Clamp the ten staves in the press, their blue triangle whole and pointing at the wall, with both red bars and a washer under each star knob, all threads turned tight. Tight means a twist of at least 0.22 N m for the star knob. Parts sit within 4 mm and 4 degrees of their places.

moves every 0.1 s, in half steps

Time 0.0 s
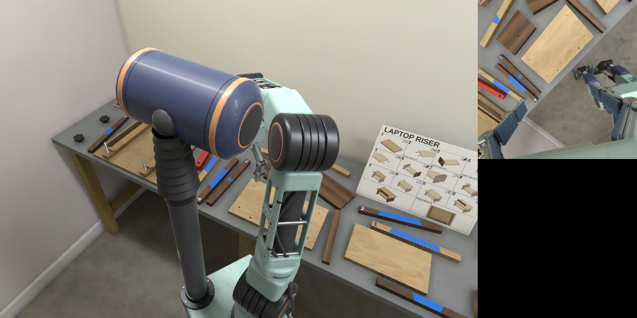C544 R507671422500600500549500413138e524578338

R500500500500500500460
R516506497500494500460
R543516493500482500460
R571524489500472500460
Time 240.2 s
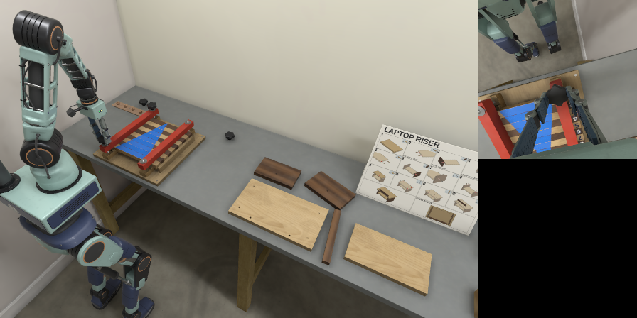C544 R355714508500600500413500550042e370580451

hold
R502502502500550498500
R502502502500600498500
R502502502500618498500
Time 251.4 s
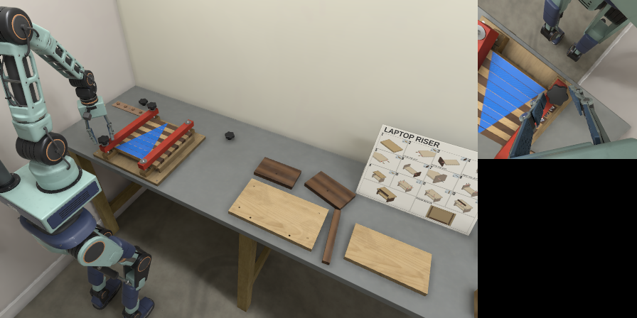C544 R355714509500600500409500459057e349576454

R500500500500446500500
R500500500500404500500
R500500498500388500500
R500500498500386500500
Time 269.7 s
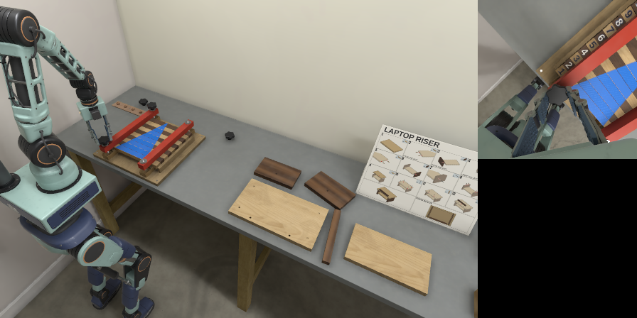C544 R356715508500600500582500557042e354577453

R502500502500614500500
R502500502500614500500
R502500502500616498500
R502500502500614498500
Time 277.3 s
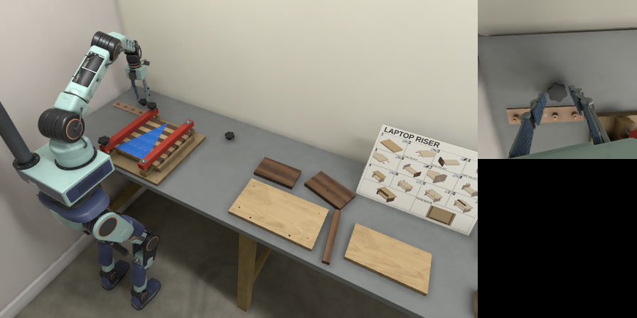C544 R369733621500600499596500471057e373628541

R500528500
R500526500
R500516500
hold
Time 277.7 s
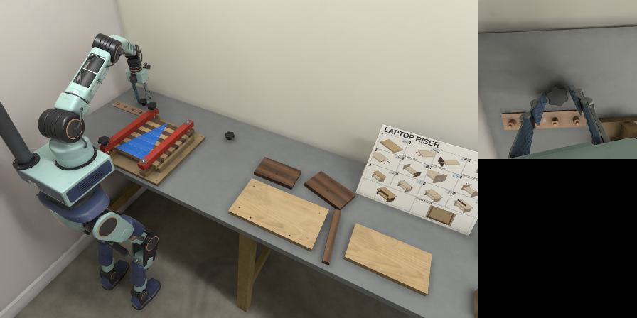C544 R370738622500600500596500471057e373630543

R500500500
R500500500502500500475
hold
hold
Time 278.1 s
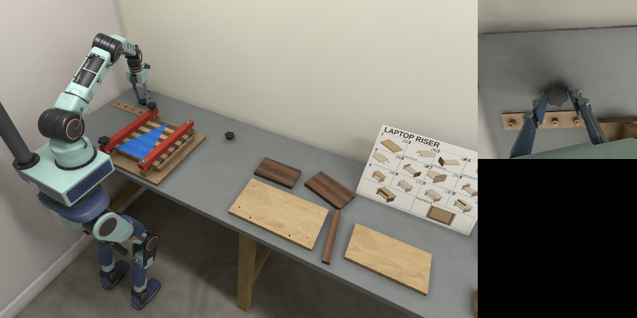C544 R370738622500600501596500471044e373630542

hold
hold
hold
hold
hold
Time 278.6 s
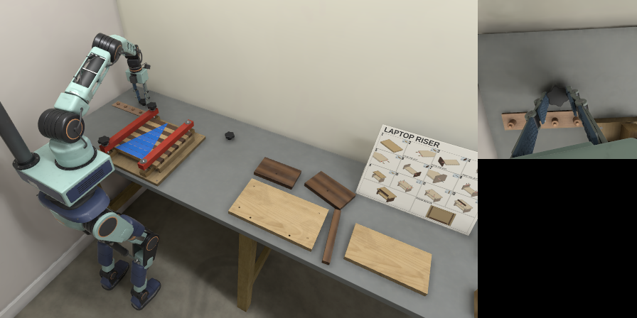C544 R370738622500600500596500471042e373630542

R500472500
R500440500
R500410498
R504400494498496500500
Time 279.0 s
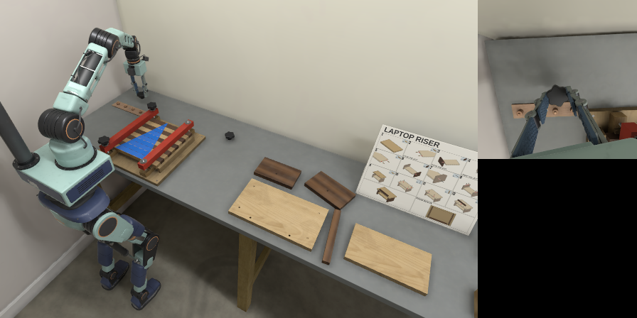C544 R369727621500600501596500471042e373624539

R517398485498486500500
R530410470498474500500
R550430449498456502500
R565454434498444502500e552452440
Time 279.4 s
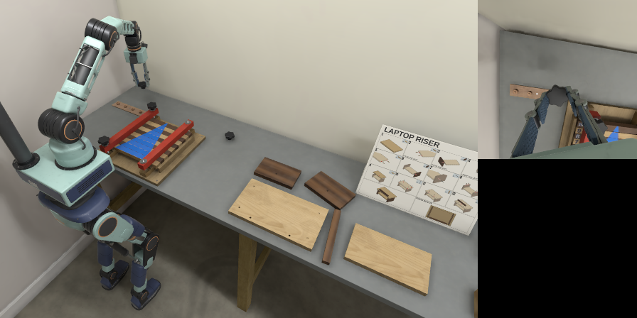C544 R378706613500600500600500496042e377612531

R573478427498436500500e557458436
R576492425498432500500
R574500425498432502500
R578500423498432500500
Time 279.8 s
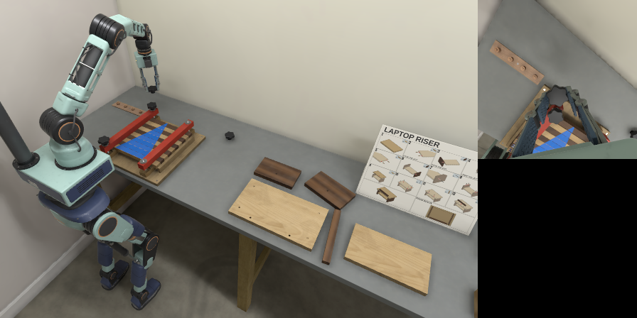C544 R394704597500600500589500545042e388604516

R576500423500432500500
R576500423500432500500
R576500423498434500500
R576500425498432500500e543496437
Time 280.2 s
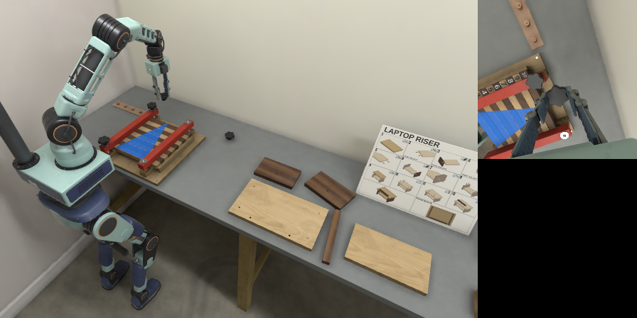C544 R409704582500600501561499579042e397599502

R574500425498432500500
R576500421498432500500
R576500425498432502500
R576500425498432500500
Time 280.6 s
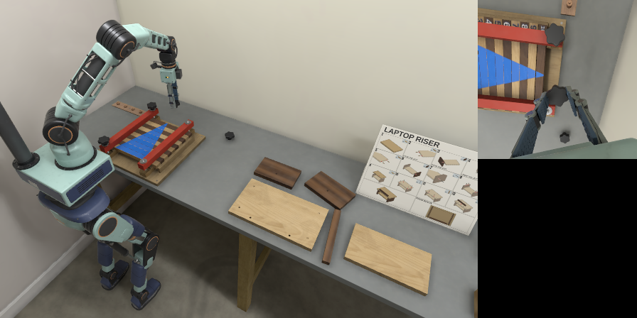C544 R428704564500600500507500600042e406599488

R576502425500432500500
R571504427500434500500
R552520448498452500500
R530536472498474500500e526522480
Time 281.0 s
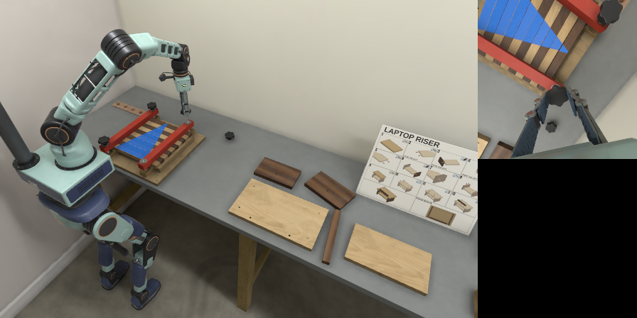C544 R441706551500600500469500595042e412601476

R511530489498488500500
R502512496
R500502500
R500502502
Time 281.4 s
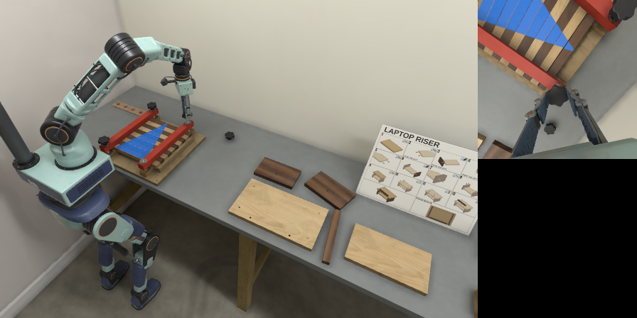C544 R442710549500600499464500593042e414604475

hold
hold
hold
R500504502
R498510504
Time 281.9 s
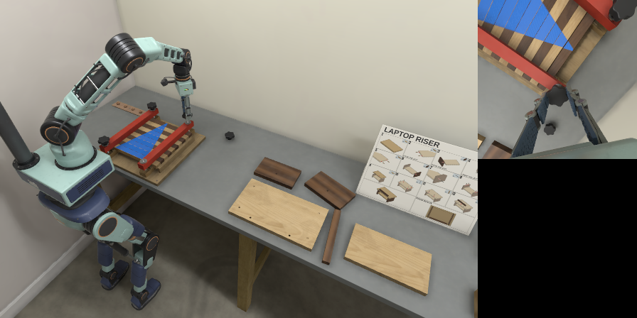C544 R442711550500600499464500593042e415604475

R498512504
R500512502502500498500
R500512500
R500510500500500500500
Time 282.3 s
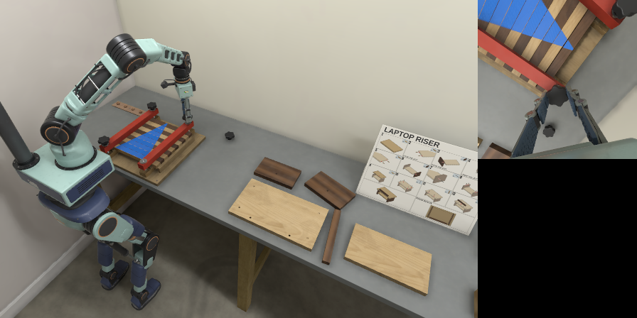C544 R442714550500600500464500593042e415605476

hold
hold
R500502502502550500500
R500502502502598500500
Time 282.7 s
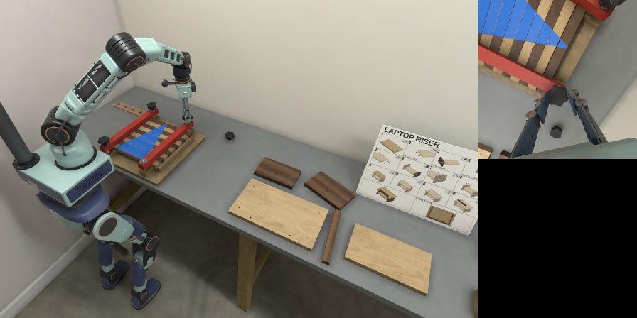C544 R442714550500600500489500599042e414604477

R500502502502616500500
R502502502502616500500
R502502502500618500500e476484524
R502502502500618500500
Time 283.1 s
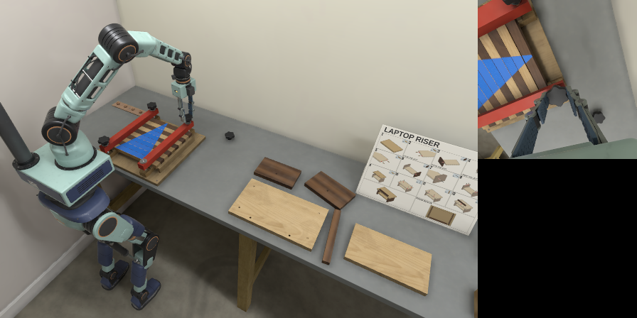C544 R442714550499600500570500571042e408600483

R502502500502618498500
R502502500500618498500
R502502500500618498500
R502502500500618498500e476490522
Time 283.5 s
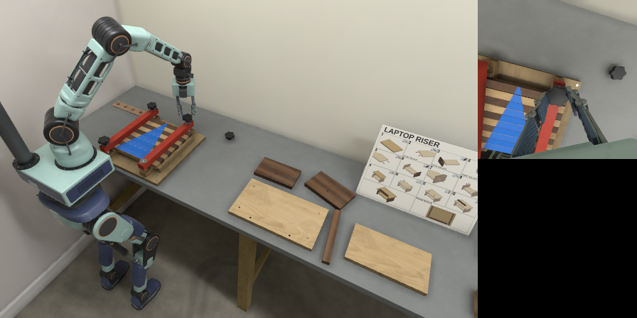C544 R442714550499600500600501491042e402597488

R502502500500616498500
R502502498500620498500
R502502498500618500500
R500502498500618500500
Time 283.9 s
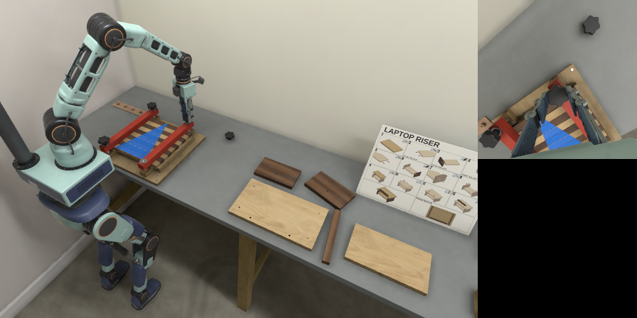C544 R442714550499600501555501417042e397595493

R500502498498618498500
R500502498498616500500
R500500498500616500500e480498521
R500500498498618500500
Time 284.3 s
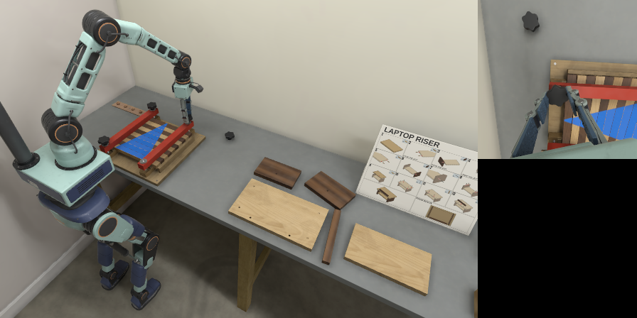C544 R442714550500600501470501405042e392594498

R498498498498616500500
R498496498500616500500
R498496498500618500500
R498494500498618500500e482502521
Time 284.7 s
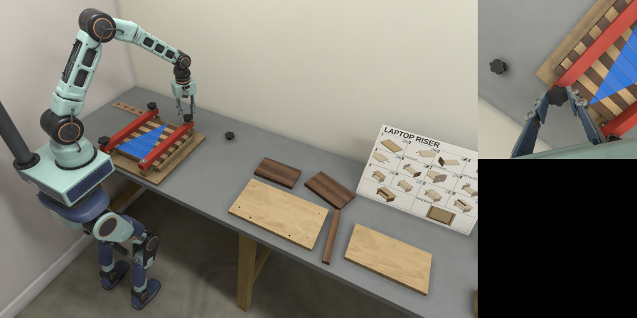C544 R442714550500600501412501453042e387594503

R498494500500616500500
R498492500500610500500
R498492500500568500500
R498492500500526500500
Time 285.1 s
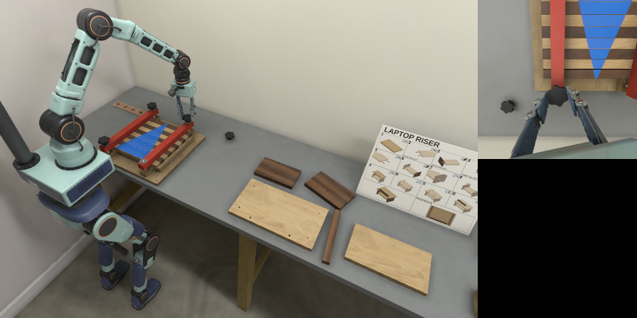C544 R442714550500600501403500526042e383594507

hold
hold
R498498498502500500500
hold
R498498500500500500500
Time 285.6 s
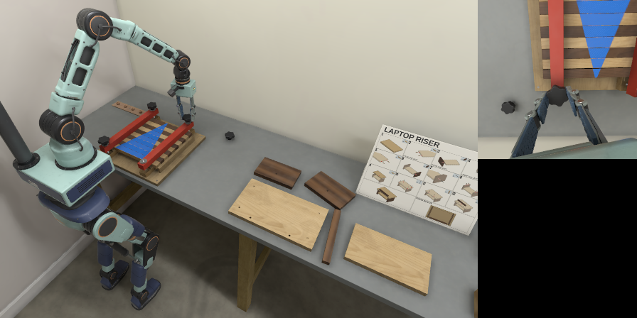C544 R442714550500600501404500527042e383594507

hold
R500500500
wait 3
R500500500500500500515
hold
